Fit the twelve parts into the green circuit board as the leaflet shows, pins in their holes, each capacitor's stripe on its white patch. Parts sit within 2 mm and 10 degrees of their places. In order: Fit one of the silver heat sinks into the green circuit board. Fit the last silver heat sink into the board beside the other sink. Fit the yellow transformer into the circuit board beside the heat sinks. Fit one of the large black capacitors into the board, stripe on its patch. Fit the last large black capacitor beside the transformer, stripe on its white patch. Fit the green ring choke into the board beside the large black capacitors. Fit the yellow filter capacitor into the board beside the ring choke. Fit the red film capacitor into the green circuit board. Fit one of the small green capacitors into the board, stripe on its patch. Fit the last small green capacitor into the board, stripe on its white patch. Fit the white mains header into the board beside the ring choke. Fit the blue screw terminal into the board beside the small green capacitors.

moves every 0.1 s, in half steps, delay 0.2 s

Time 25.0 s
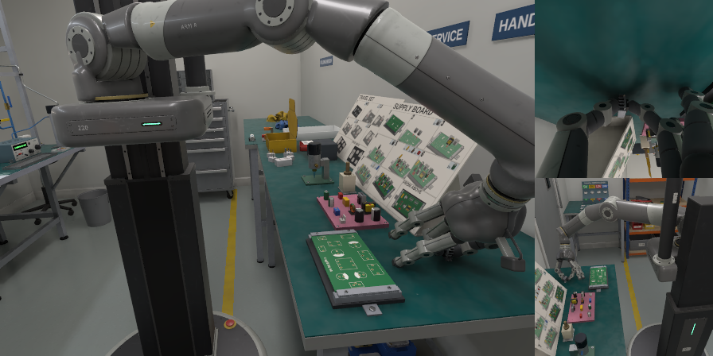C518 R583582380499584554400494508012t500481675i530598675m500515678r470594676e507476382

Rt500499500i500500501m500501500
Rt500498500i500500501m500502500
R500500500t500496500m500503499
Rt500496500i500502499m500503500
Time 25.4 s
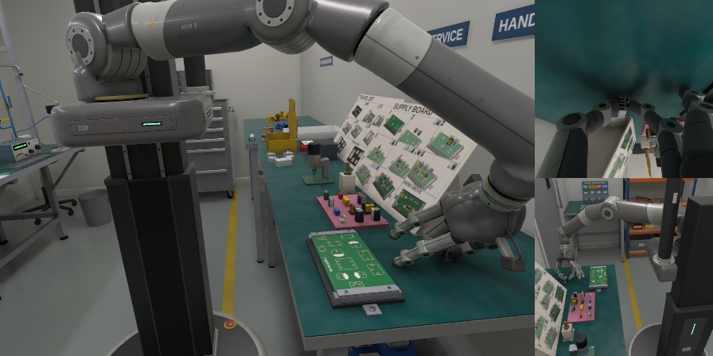C518 R583582380499584554400494508015t500479676i530598676m500518678r470594676e507476382

Rm500504500r500504498
Rt500499500
Ri500502498
hold
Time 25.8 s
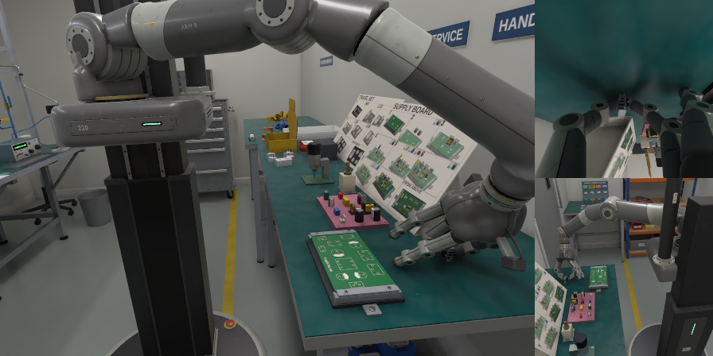C518 R584582380499584554400494507023t500476676i530599676m500521678r470596675e507476382

R499502502499500497500i500503498
R500500504487502499500i500504497
R501500509476502501500
R502500512469502502500i500504498
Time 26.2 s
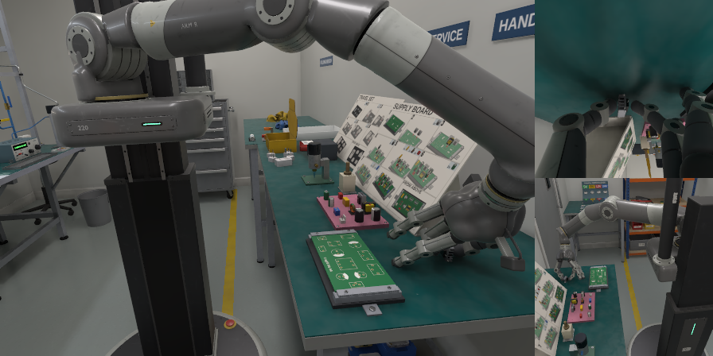C518 R584582380499586551400495508023t500476676i530600674m500522678r470598674e508473384

R501498513464504504500i500501500
R501500513462504503500i500499501
R501500513462502503500
R502500512465502505500
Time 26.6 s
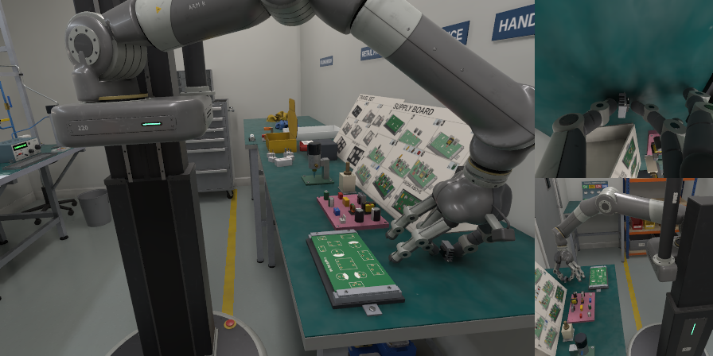C518 R584582382499596527401496512023t500476675i530603673m500522678r470598674e510460398

R502500510470502505500i500501500r500502499
R501500507475502502500i500508495r500510495
R501500507482502501500i500508495r500510495
Rt500499500i500510493r500513493
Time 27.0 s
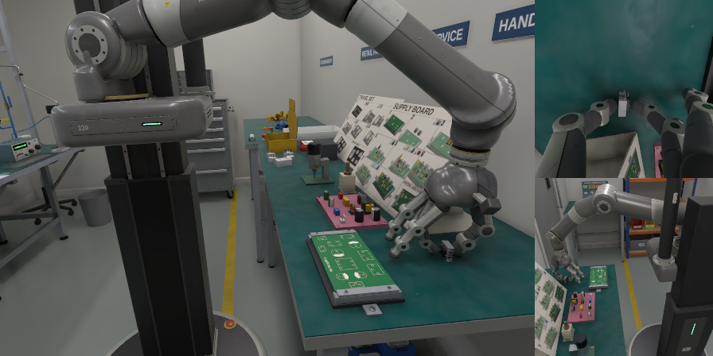C518 R584582384497600504401496515023t500476676i530604672m500522678r470601673e512457413

R500500500497500501500i500510493r500511493
Ri500511492r500512492
Ri500509493r500510492
Rt500504500i500508494m500496500r500509493
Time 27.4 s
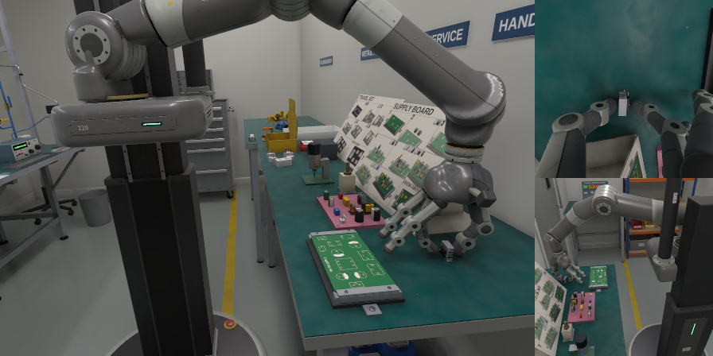C518 R584583384496600500401496515023t500476676i530617663m500522678r470616664e512457416

R500498500m500495500
Rt500504500m500495500
Rt500504500m500495500
Rt500504500m500495500
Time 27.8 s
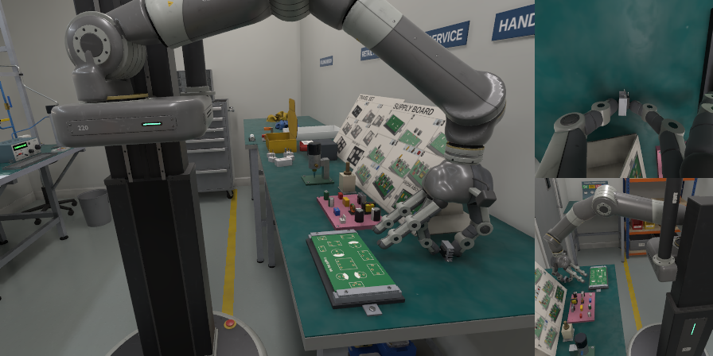C518 R584582384496600501401496515016t500479676i530624658m500518678r470625657e512457416

Rt500501499m500496498
Rt500504498i500498501m500491496r500497503
R498500499t500508497i500494505m500486494r500492506
Rt500509497i500491507r500492507
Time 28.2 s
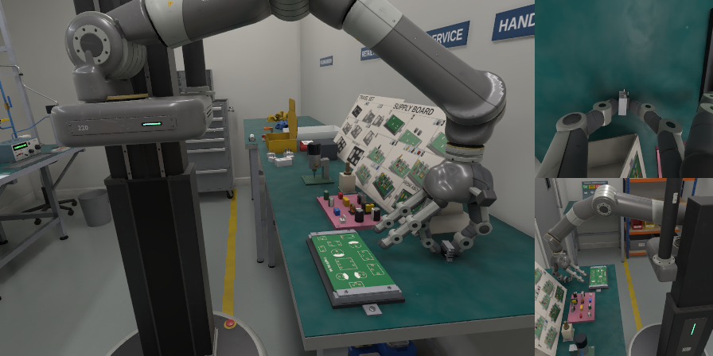C518 R584582384496600501401496515013t500479676i530622659m500516678r470624657e512457416

Rt500509497i500493505m500487495r500492506
Rt500509497i500495503r500492506
Ri500499501r500492506
R500498500i500501499r500492505
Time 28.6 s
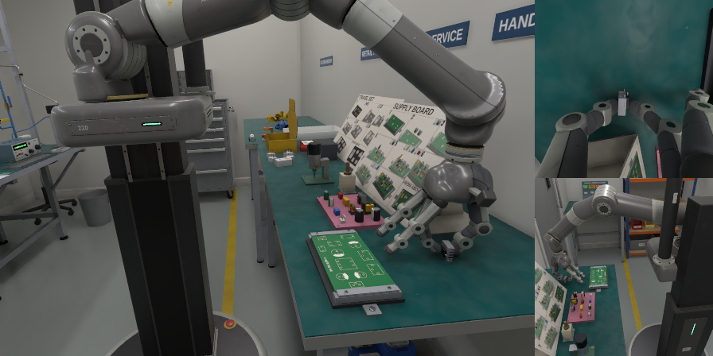C518 R584582384496600501401496515012t500480675i530607671m500516678r470614666e512457416

R500494500r500492505
R500490500
R500486500r500494503
R500482500
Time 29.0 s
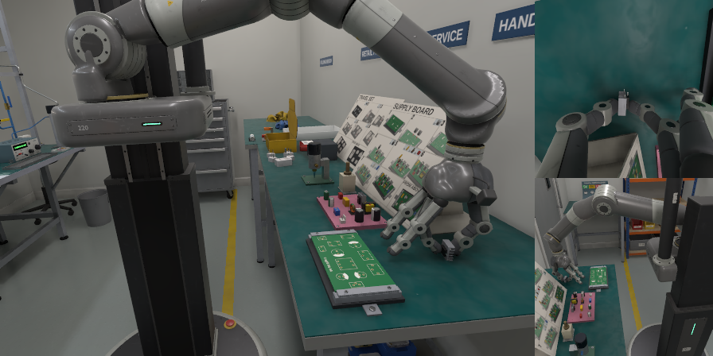C518 R584581384496600501401496515012t500480675i530603673m500516678r470605672e512456416

R498480499i500505497r500496502
R498482499r500496502
R498488499
hold
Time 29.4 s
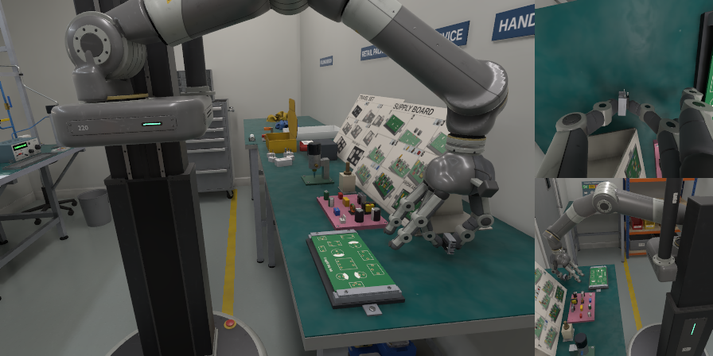C518 R584577384497600501401496515012t500480675i530605672m500516678r470600674e511454417

Rr500497501
R500500500
R498498499500498500500
R493494495503488499500
R485488489504474500500
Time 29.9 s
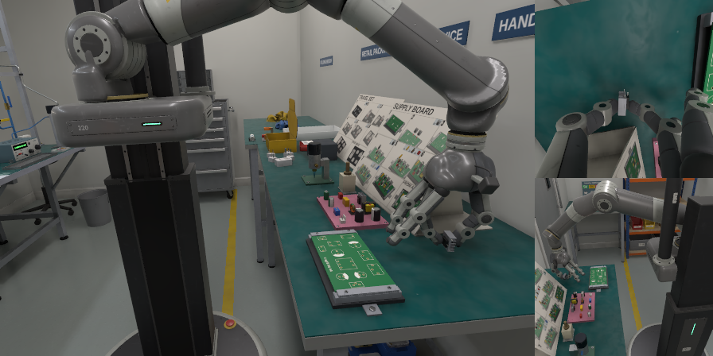C518 R584577384496600501401496515012t500480675i530608671m500516678r470595676e511453417

R472486479509454499500
R462486473513434501500
R456488466514424504500
R456488466516420504500
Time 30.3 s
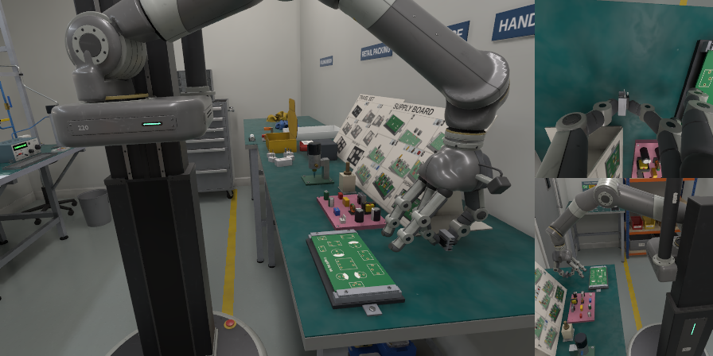C518 R578574380495600505402496480012t500481675i530608671m500516678r470595676e508447409

R455490468515418506500
R455492468511418509500
R455494468510418513500
R455494468509416515500
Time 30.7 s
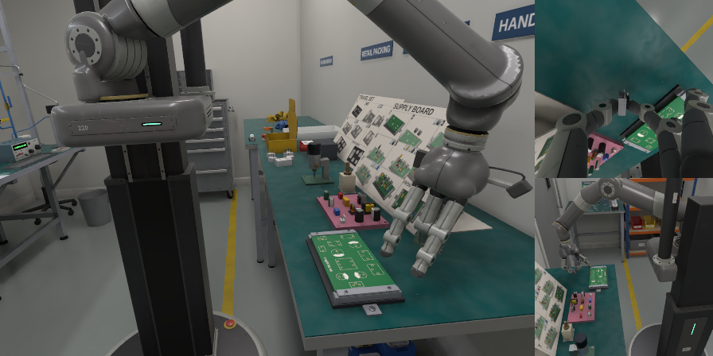C518 R568572372486599509433497426012t500481675i530608671m500516678r470595676e505445398

R455494468507418514500
R454494470504418515500
R453496471502418516500
R453498471499418517500
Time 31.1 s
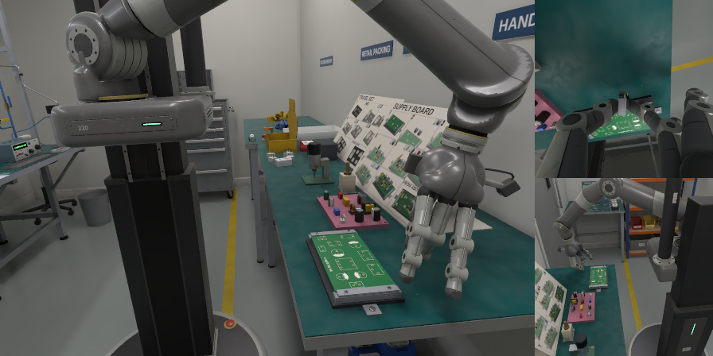C518 R558571365472596500491498400012t500481675i530608671m500516678r470595676e504445394

R453498471497418516500
R453498471494418515500
R451500473490418513500
R451500473488418512500
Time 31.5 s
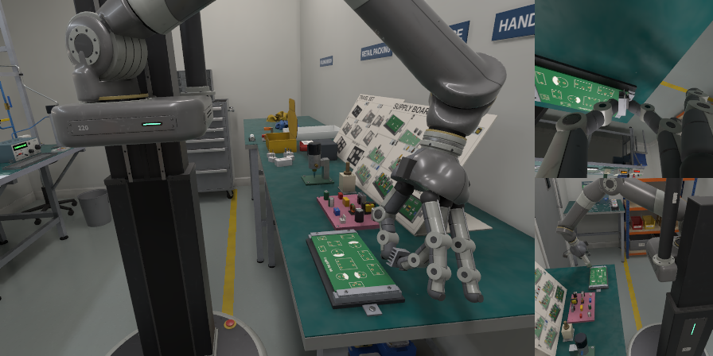C518 R547570358467592478553499415012t500481675i530608671m500516678r470595676e503439398

R449500472487418510500
R448502469485418509500
R449504472486422507500
R456508477488430503500
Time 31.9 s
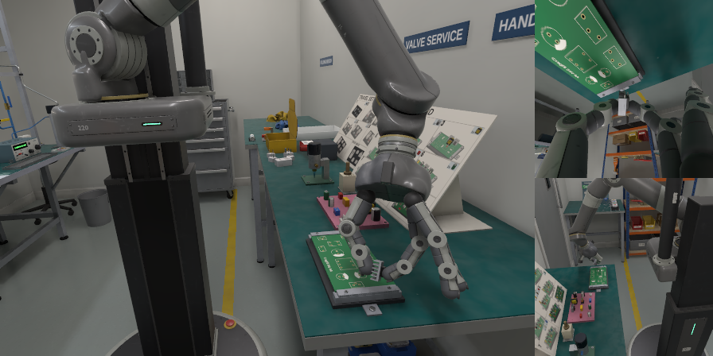C518 R536571350482586453593499463012t500481675i530608671m500516678r470595676e499429407

R466510483489446500500
R476508490494466499500
R487504495496484500500
R495502496497496501500
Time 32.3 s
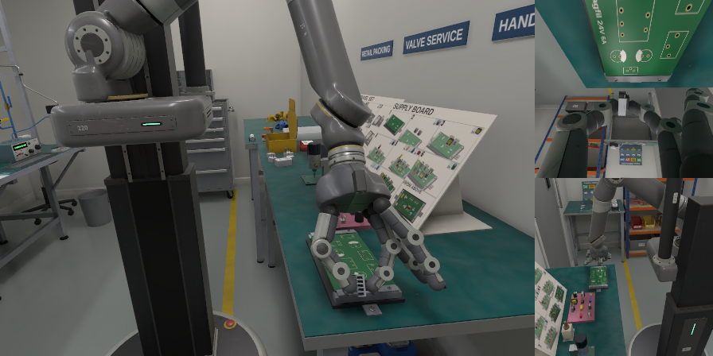C518 R529572346503583444600499505012t500481675i530608671m500516678r470595676e499428423

hold
hold
R499516502
R499532502
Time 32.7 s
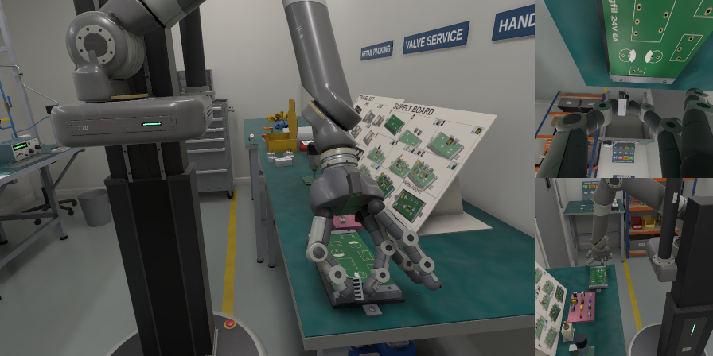C518 R529573345504582443600500507012t500481675i530608671m500516678r470595676e500429425

R500528500
R502514501
R500504504
R498502506503500499500
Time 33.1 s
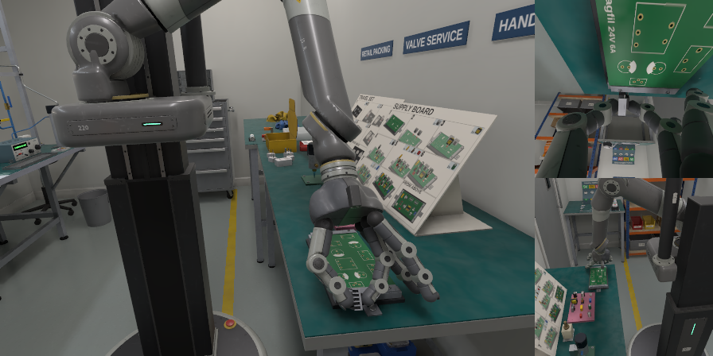C518 R529578346504582443600500507012t500481675i530608671m500516678r470595676e503435428

R498500504511500500500
R498498499521500502500
R499496497527500503500e463450373
R499494497528500501500
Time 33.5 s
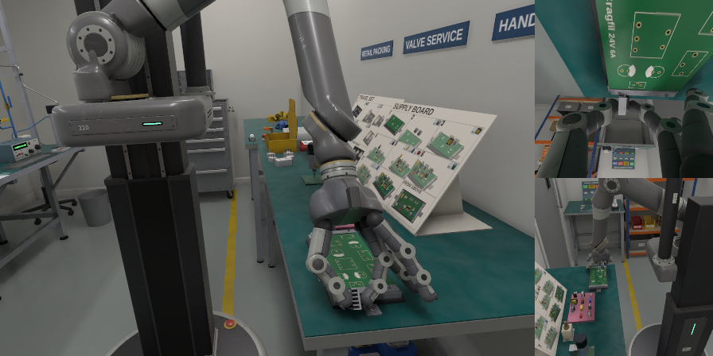C518 R529578347503586450600500507012t500481675i530608671m500516678r470595676e501430417

R502494501526500500500
R501494498526500500500e448478387
R499496497528500501500
R499496497530500502500e445498394
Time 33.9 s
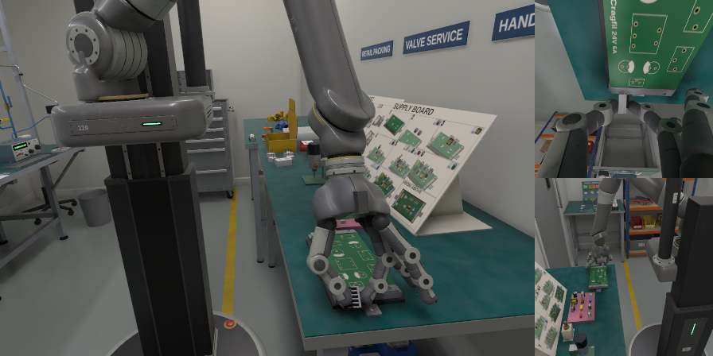C518 R529577347502594467600500507012t500481675i530608671m500516678r470595676e491423392

R499496497532500503500
R501496498533500503500e443514400
R499496497534500502500
R499498497534500502500
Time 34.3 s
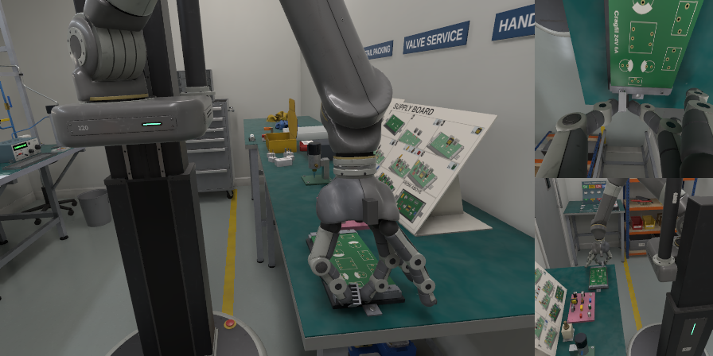C518 R529576347500599489600501507012t500481675i530608671m500516678r470595676e479424370

R499498497534500502500
R498498499534500502500
R498500499534502502500
R499500497534502502500
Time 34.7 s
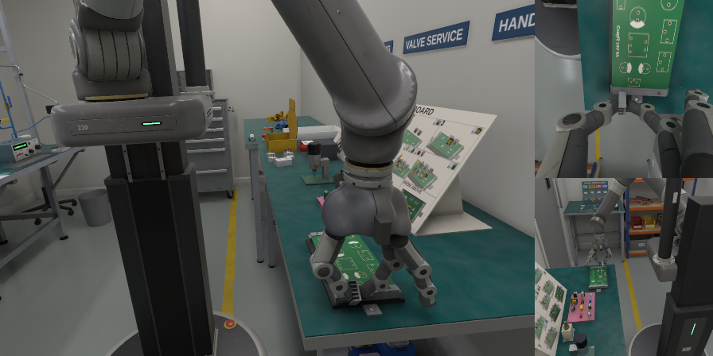C518 R529576347499599514600500507012t500481675i530608671m500516678r470595676e468431353

R499500497534500502500
R500500500533500503500
R500500500533500503500
R501500498528500501500
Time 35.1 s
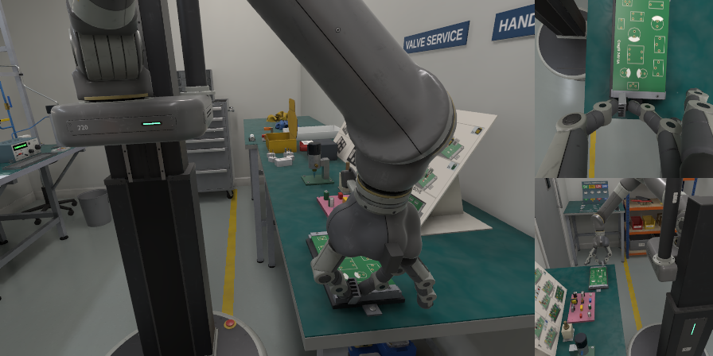C518 R529575347497592539600500507012t500481675i530608671m500516678r470595676e463443342

R500502496
R498498495496500500500
R500490500479500498500
R500488504468500497500
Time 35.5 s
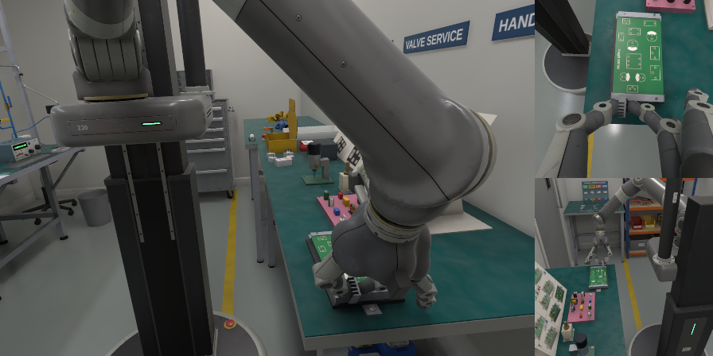C518 R529575346497588548600500507012t500481675i530608671m500516678r470595676e462449339

R498486506467500497500
R499486506467500497500
R498486506467500497500
R499486506465500496500
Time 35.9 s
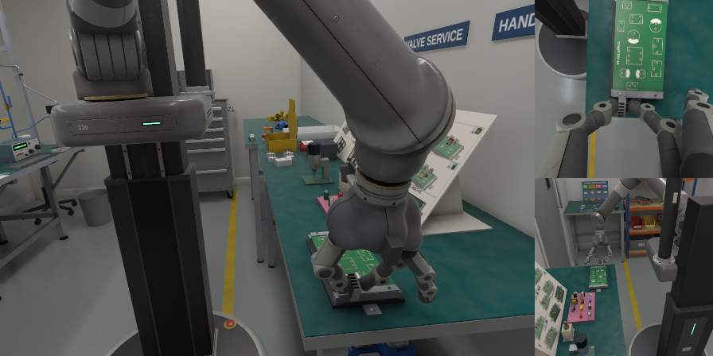C518 R529573347499597526600499507012t500481675i530608671m500516678r470595676e464434348

R499488506464500498500
R499490506473500497500
R501494503486500498500
hold
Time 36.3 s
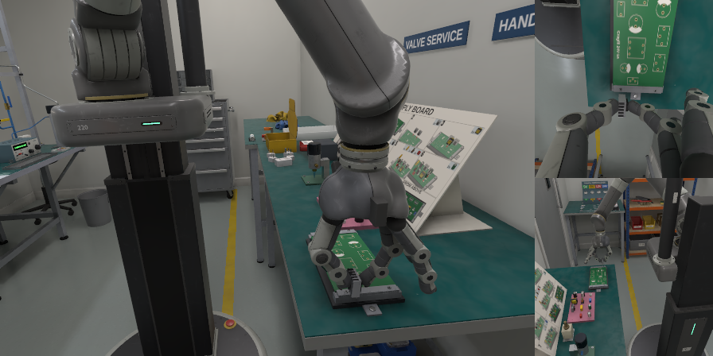C518 R529570348502600502600498507012t500481675i530608671m500516678r470595676e469422362

R498500499
hold
R501496503500506500500t500513495m500482493
R503492503500518500500t500515494m500479491
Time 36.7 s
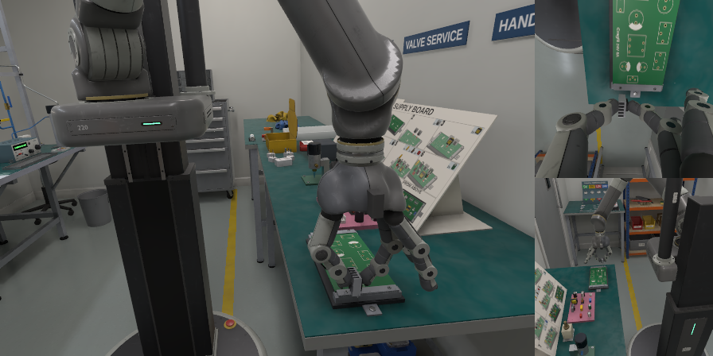C518 R529570348502600500600498507012t500481675i530608671m500516678r470595676e470422363

R505488509500534500500
R509488515500556500500m500478491
R513490516500572500500r500499500
R513492516501580498500
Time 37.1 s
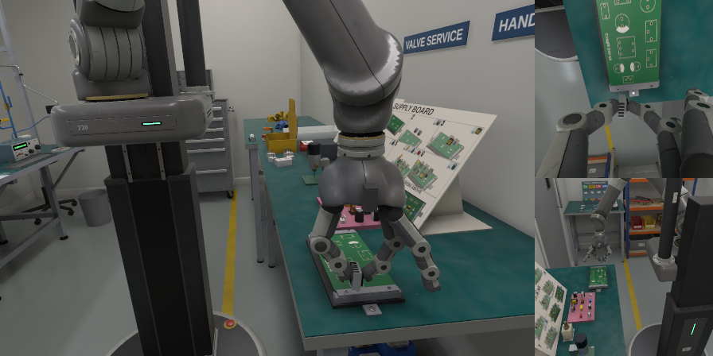C518 R530568349502600499598498479011t500481675i530608671m500516678r470595676e472419368

R514492519501584498500
R514494519500584500500
R514496519500584500500
R514496519498584499500
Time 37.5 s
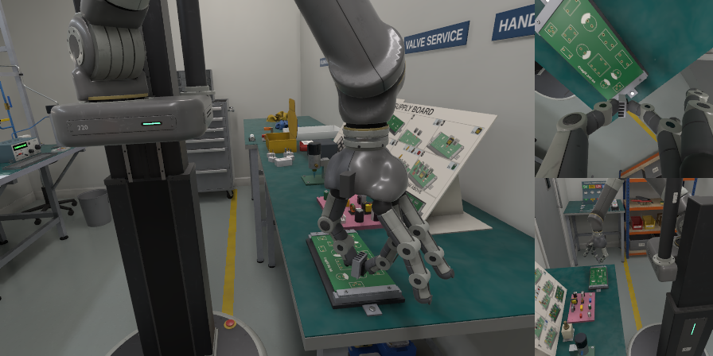C518 R533566353502600498566497425011t500481675i530608671m500516678r470594676e478417377

R514496519498584499500
R514498519499584497500
R514500519498584499500
R514500519500584500500
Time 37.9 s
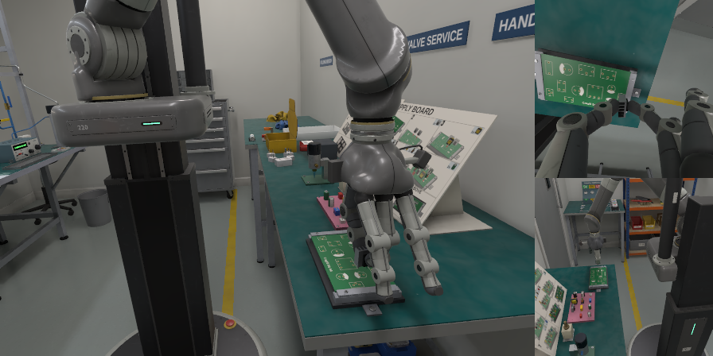C518 R536566358501600497506497400011t500481675i530608671m500516678r470594676e483417387

R516502520500584500500
R514504519498584499500
R514504519497586501500
R514504519497584501500
